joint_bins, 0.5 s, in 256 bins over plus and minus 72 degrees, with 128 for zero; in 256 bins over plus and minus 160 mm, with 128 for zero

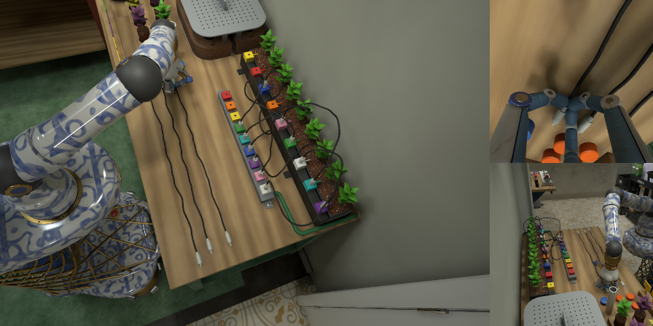R joints -6 65 55 86 121 -61 76, 471 333 -2, 0 -1 -100, -100 0 0, 2, tips 0 -14 131, 2 2 131, -9 5 129. Torso joints 505. Base. Camera 379 -404 929, 23 36 -90, 93 -35 9

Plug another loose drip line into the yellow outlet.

131 118 135 132 129 121 127 0 128 121 135 136 133 142 120 133 140 129 128 128 128
